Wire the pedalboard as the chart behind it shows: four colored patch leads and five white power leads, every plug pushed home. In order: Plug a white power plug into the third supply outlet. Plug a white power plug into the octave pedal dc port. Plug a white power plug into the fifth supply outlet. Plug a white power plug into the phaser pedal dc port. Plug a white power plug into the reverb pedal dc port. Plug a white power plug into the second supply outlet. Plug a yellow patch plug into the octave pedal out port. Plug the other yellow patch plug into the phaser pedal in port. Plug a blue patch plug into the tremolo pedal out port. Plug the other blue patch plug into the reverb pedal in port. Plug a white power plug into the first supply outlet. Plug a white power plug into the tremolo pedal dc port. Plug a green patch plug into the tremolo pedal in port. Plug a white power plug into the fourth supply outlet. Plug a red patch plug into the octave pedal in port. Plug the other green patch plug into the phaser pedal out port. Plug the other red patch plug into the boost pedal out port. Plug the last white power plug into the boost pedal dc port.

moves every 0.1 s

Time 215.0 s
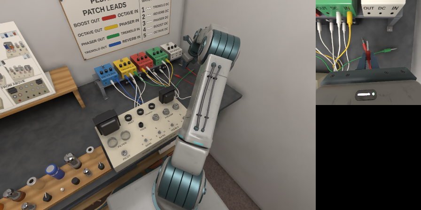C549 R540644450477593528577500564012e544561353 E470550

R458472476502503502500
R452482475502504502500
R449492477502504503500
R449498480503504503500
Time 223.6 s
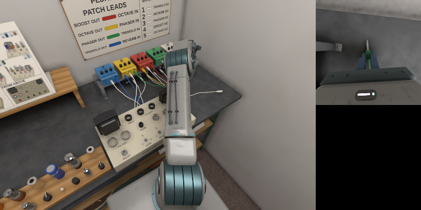C549 R556666465524594525572500431012e519584370 E470550

hold
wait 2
R496494499
R492484497500498500500
R486473494500492500500
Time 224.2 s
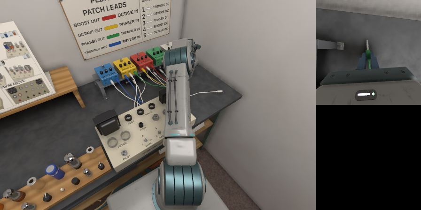C549 R555663464523594525573500432012e518581369 E470550

R481468492500485500500
R477466489500478500500
R473466486500472500500
R472469484500469500500
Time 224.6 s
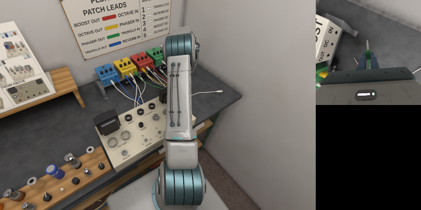C549 R545649460514594532591500458012e518564361 E470550

R472475483500469500500
R471480482500469500500
R470482481500469500500
R468485480500469500500
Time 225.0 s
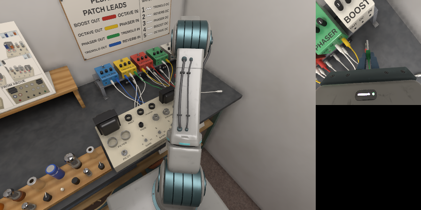C549 R532639452499593536600500504012e523551351 E470550

R466490481500470501500
R464498484500472501500
R464505489500476500500
R469512498500482500500
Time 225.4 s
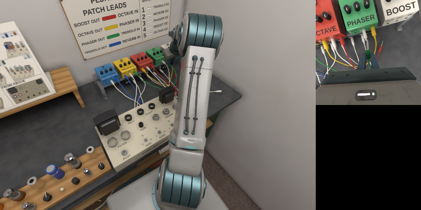C549 R517638445484593532590500544012e526547346 E470550

R476516506500487500500
R486516509500492501500
R492512508
R496506505
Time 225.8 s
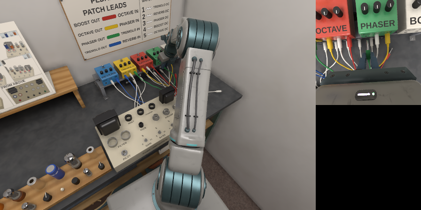C549 R510644448480593530583501555012e526553351 E470550

hold
hold
hold
R500499501500499499500
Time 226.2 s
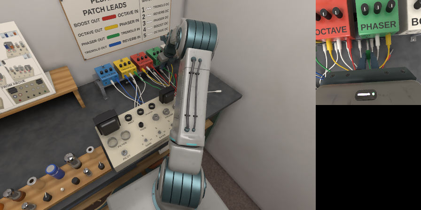C549 R509644449480593530583500555012e526553352 E470550

R499498502
R497498504
R497499505
R497500505
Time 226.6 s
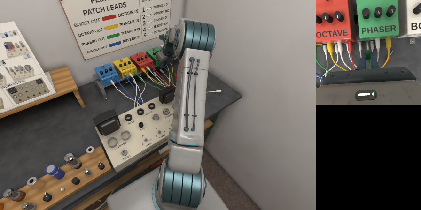C549 R508644450480593530583500556012e525554352 E470550

R497500504
R497500504
R497500505
R497500505
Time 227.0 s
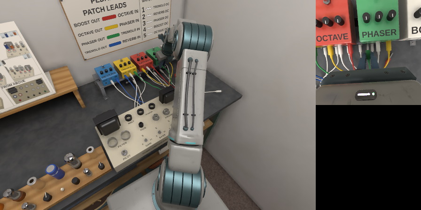C549 R507644452480593530583500556012e524555354 E470550

R497499505
R496500506
R496500507
R496500506
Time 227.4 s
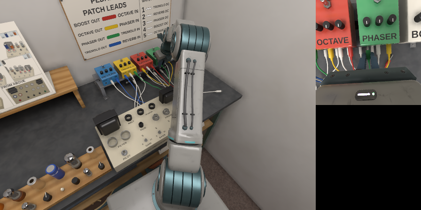C549 R505644454480594529583500556012e523557355 E470550

R496500506
R495500507
R494500509
R494500510
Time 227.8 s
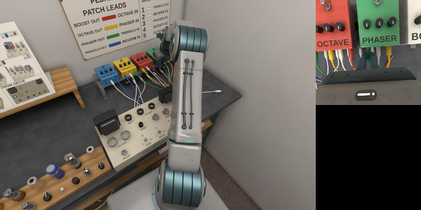C549 R504644456480594528583500556012e522559357 E470550

R493500510
R494500508
R495500507
hold
R496500505
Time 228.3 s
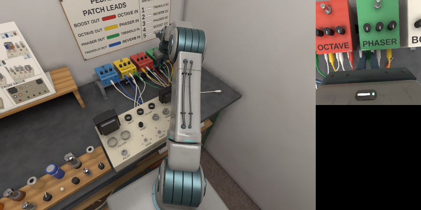C549 R503644457481594528583500556012e521560358 E470550

R498500503
R499500502
R499500501
R499500501
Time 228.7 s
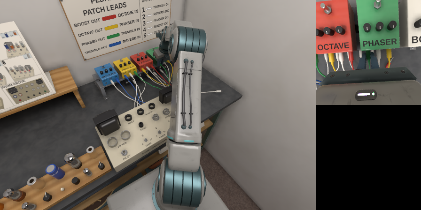C549 R504644457481594529583500556012e521559357 E470550

hold
hold
R500500500500500500500
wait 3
R500500500500500500511
hold
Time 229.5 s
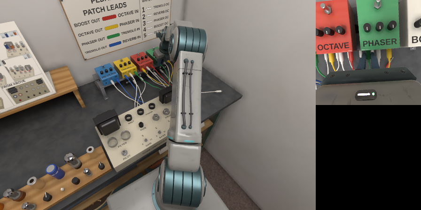C549 R504644457481594529583500556023e522559357 E470550

R499500501
hold
hold
hold
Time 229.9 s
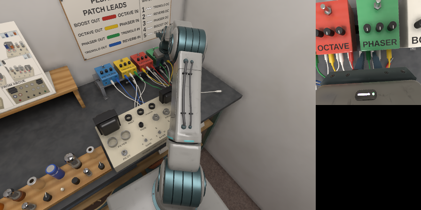C549 R504644457481594529583500556023e521559357 E470550

R501499499
R502492497
R504482494
R507471492501502501500
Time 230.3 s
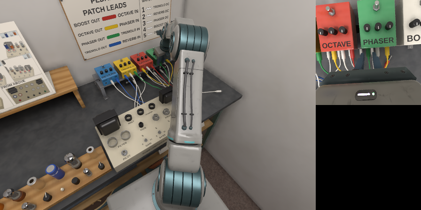C549 R505639455481594530583500555023e522557355 E470550

R509463492501504501500
R512455492502506501500
R515448494502508501500
R519445496503510502500
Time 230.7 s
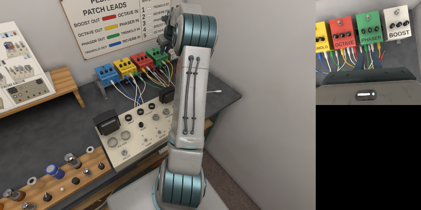C549 R511618452482592535589500547023e523548347 E470550

R523447498503511502500
R529455500503512502500
R535468504504513501500
R532502505504514501500
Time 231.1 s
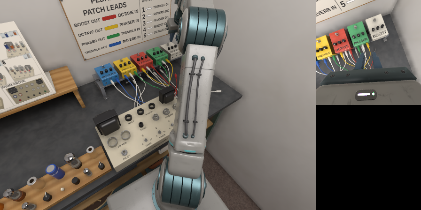C549 R524602453487589543596500529023e525542340 E470550

R523536506504514501500
R514555505504513501500
R508557503504512501500
R506557501504511500500
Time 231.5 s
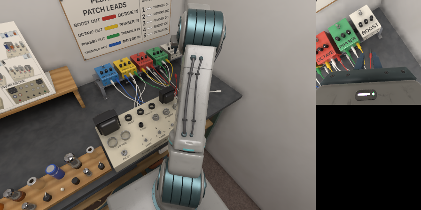C549 R530624454495587550599500510023e525544342 E470550

R504557501503510500500
R502554501503508500500
R501549500502506500500
R501542499501504500500
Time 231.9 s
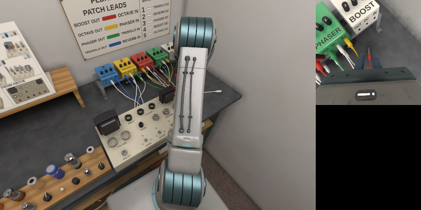C549 R531647455500585553600500499023e523550349 E470550

R500536500
R500528500
R500521500
R500512499
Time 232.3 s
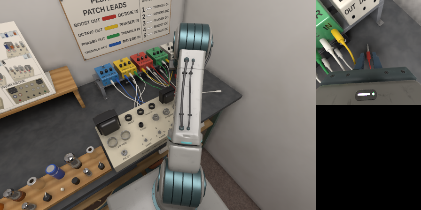C549 R531658455501585553600500498023e524555354 E470550

hold
hold
hold
R499502490500499500491
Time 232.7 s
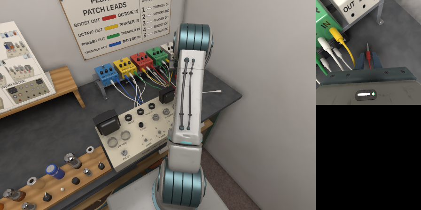C549 R531659454500585553600500499023e524556354 E470550

R499505480500499500490
R500506483
R500508491
R499511497
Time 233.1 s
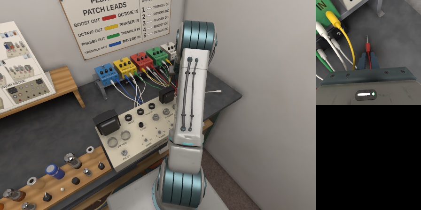C549 R531662448500585553600500499013e525553352 E470550

R500511499
R500509500
R500506500500499499509
R500503500
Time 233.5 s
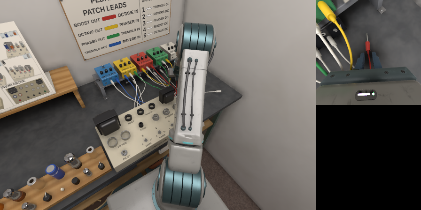C549 R530666448500585553600500500022e526555353 E470550

R500501501500500500500
R500500506
R500500511
R500500514
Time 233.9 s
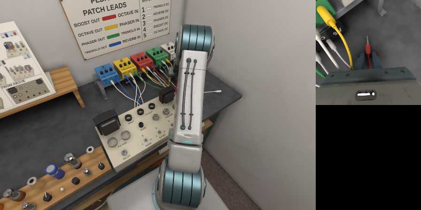C549 R531666451500585553600500500022e525557355 E470550

R500500513
R500501509
hold
hold
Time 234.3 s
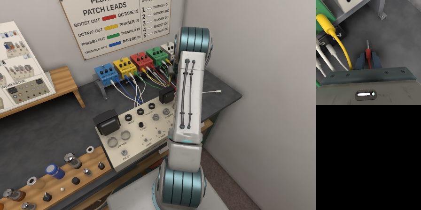C549 R531666454500585553600500500022e525559357 E470550

R500500501500500500478
hold
R500501500
R500501500
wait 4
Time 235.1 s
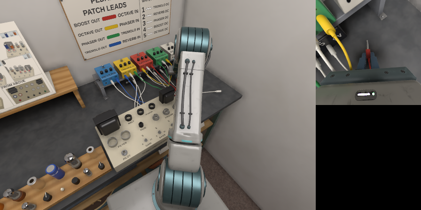C549 R531666454500585553600500500012e525559357 E470550

R500500491
R500497481
R500489475
R500478477
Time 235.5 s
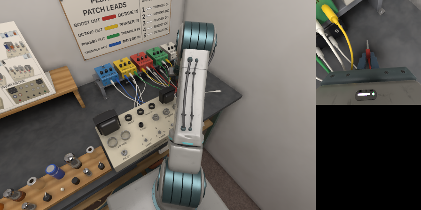C549 R531662446500585553600500500012e525554352 E470550

R503464487500497500500
R508455499500493500500
R515459511499483500500
R518469520499474501500
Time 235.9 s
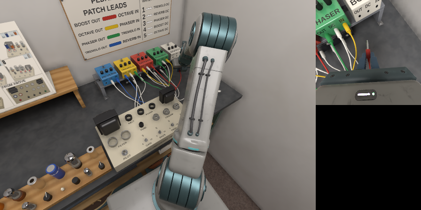C549 R535645447491585552598499518012e533547344 E470550

R515480526500472501500
R507489529501475501500
R496498528501480501500
R491504526501484501500
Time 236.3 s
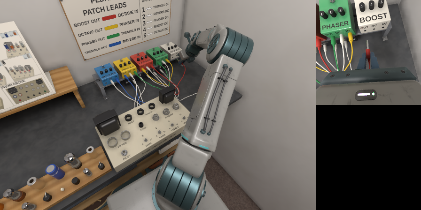C549 R536642459473585545586501550012e549559349 E470550

R490506520501491500500
R491506514501496500500
R495503507
hold
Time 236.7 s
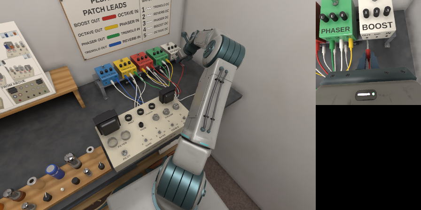C549 R533644464470584544583500556012e549566355 E470550

R500500500
hold
hold
hold
R499499501
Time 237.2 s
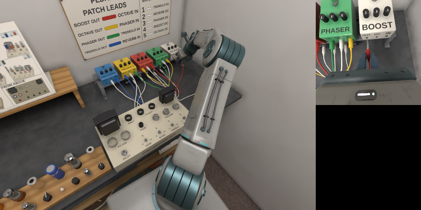C549 R533644464470584545583500556012e549566355 E470550

R498499503
R497499504
R497499505
R497499505
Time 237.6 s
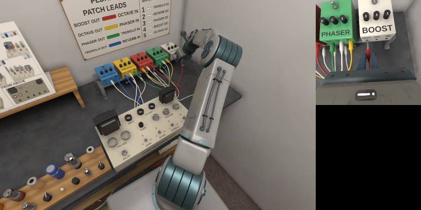C549 R532643466470584545583500556012e548567356 E470550

R496500504
R496501504
R496500505500500500500
R497500505
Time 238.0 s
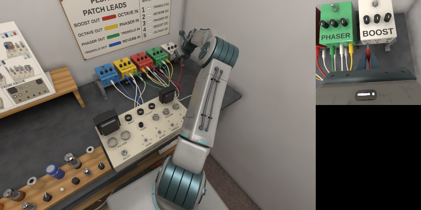C549 R531643468470585544583500556012e546569358 E470550

R497500505
R496500506
R495500507
R496500506
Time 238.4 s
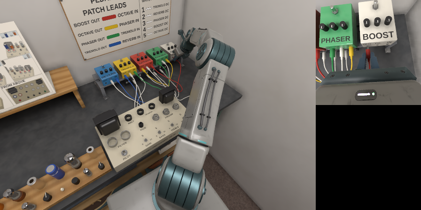C549 R530643470470585544583500556012e545570359 E470550

R496500506
R494500507
R493500509
R493500510
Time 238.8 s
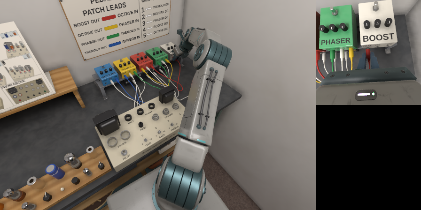C549 R528643471470585543583500556012e543572361 E470550

R493500510
R493500508
R494500508
hold
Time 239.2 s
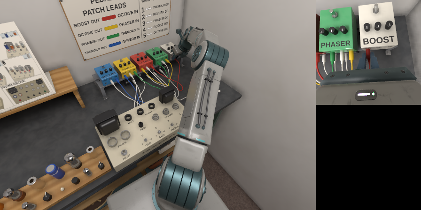C549 R528643473471585543583500556012e542574363 E470550

R495500507
R496500505
R497500503
R497500502
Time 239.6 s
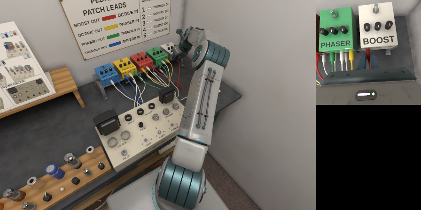C549 R528643472471585544583500556012e542573362 E470550

R497500502
R498500503
hold
R500500501500500500500
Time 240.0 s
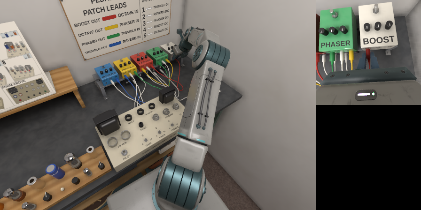C549 R528643472471585544583500556012e543573361 E470550

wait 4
R500500500 B500500500
hold
hold
hold
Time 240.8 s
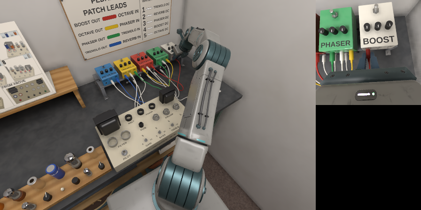C549 R528643472471585544583500556012e543573361 E470550

R499500501500500500510
R498500502
R498500502501500500500
hold
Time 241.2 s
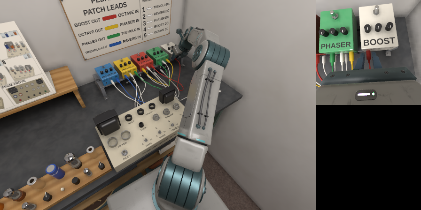C549 R528643473471585544583500555022e543573361 E470550

hold
hold
R502497498
R505489493500501501500
R509480488500505501500
